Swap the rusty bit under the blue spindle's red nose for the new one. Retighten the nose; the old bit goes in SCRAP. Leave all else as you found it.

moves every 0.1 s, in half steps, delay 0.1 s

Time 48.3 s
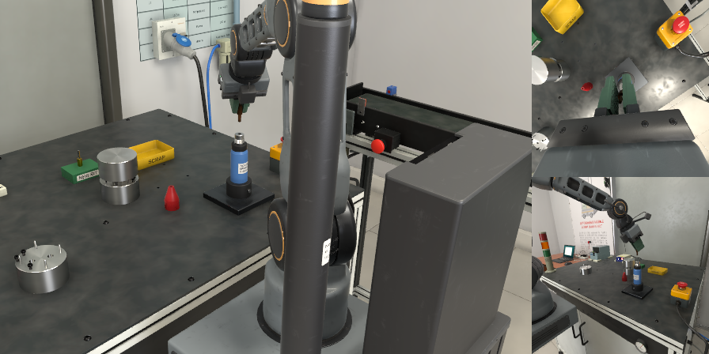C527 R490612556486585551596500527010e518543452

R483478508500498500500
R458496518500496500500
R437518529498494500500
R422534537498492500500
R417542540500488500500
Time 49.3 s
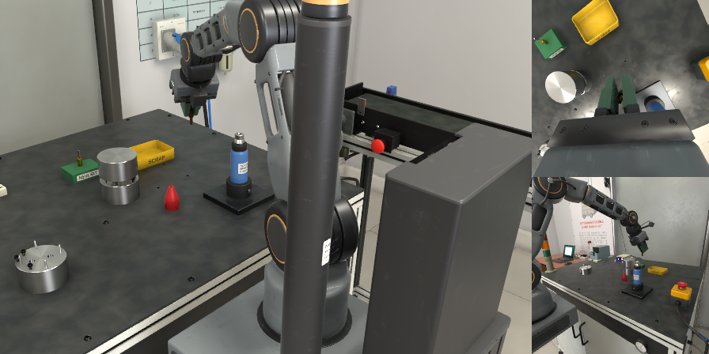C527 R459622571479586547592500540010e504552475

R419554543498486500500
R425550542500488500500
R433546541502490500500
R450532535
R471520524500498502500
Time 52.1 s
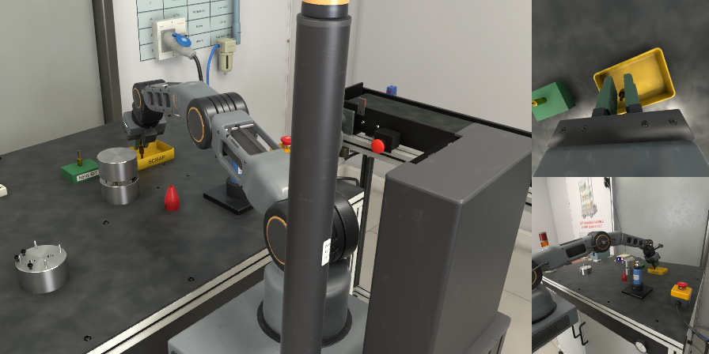C527 R424658603472583548586500551019e481601507

hold
hold
hold
hold
R506492503
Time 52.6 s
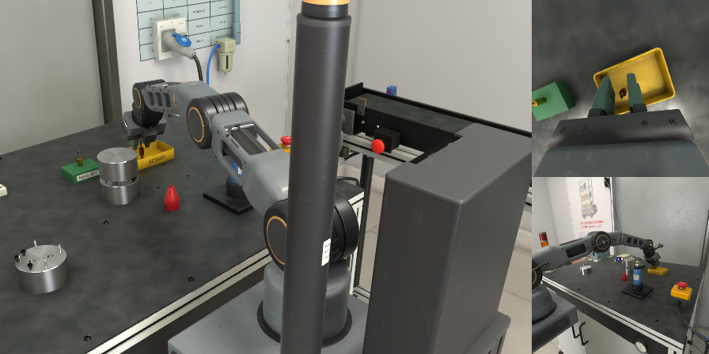C527 R424657603472583548586500551022e481601507

R513486508
R517480510
R517476510
R517470510
R515464506500500502507
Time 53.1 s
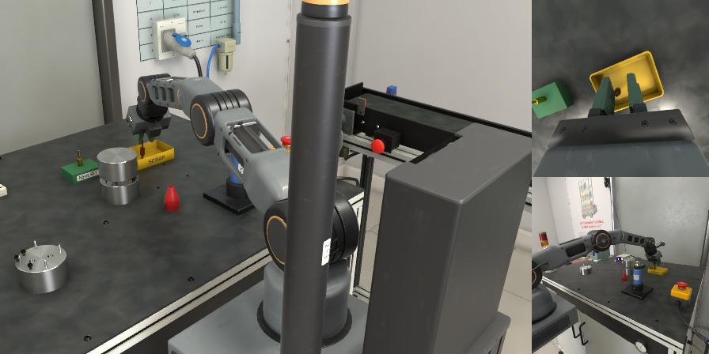C527 R427653605472583548586500551022e483600507

R496452486502502502500
R471444466504504501500
R451444448504504501500
R439452440505504503500
R433460434505506503500
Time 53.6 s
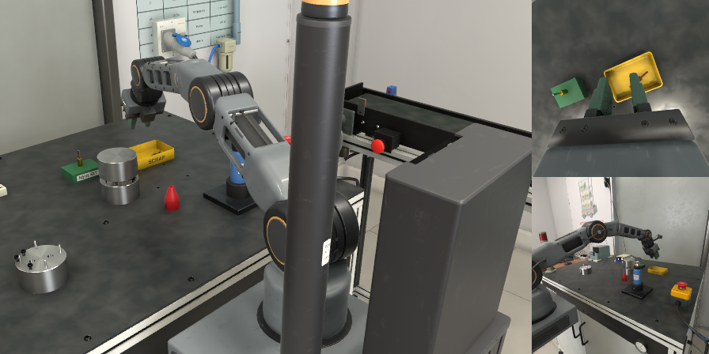C527 R423641599471581551587500549029e482589502

R428466433505508503500
R425476436505506503500
R423486438505506503500
R424502446505506503500
R432522457504504501500
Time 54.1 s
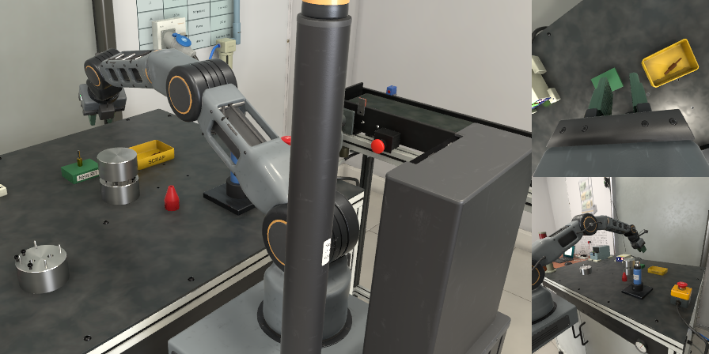C527 R403633582472578556590500544029e474582492

R449544479504502501500
R467556498502502502500
R483550508
R493536509
R499516504
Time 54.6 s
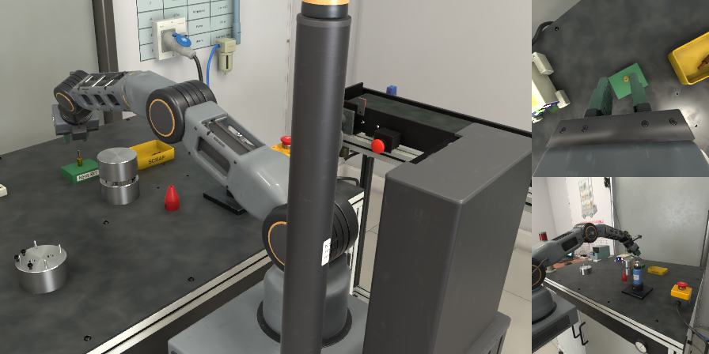C527 R391642577473576559591500541029e467592491

hold
R500500500
hold
R500502502
R501512508
R500528514
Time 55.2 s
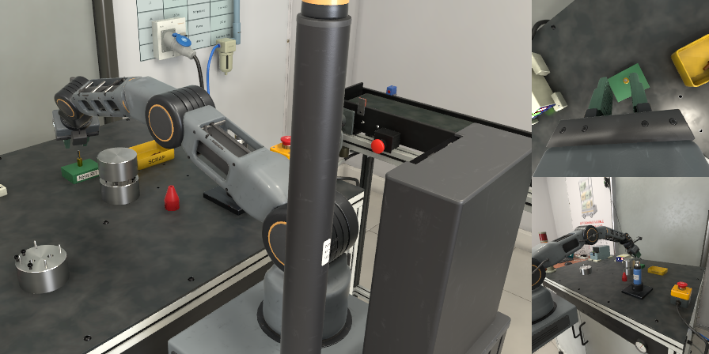C527 R391646578473576559591500541029e466594492

R497550521502498500500
R495562523
R494554519
R495534511
R499516504
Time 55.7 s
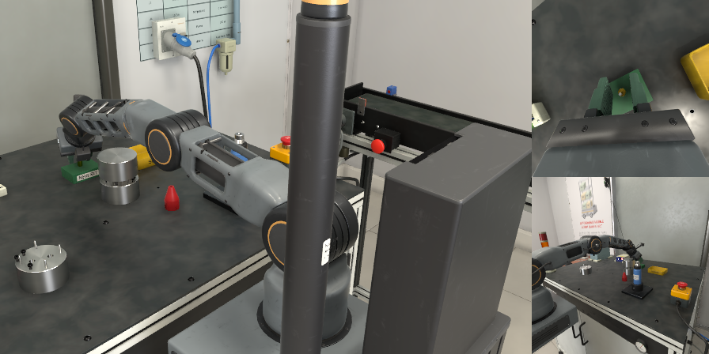C527 R390659583473576559591500542029e465607495

hold
hold
hold
R500500500500500500471
hold
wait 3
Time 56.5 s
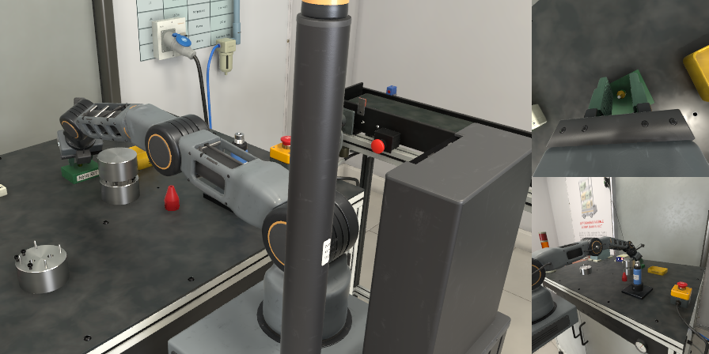C527 R390660583473576559591500542026e464609495

hold
hold
hold
R500498500
R500490500
R500480500
